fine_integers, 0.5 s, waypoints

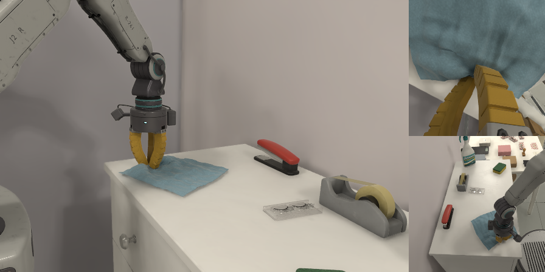R 474 158 5, 0 0 -100, -61 -79 0, 3. Camera 83 -601 303, 57 78 -25, 81 -59 3
47413,15811,496,-29691,10197,-69,271

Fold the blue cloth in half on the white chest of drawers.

48011,14354,3989,-29751,10218,83,277
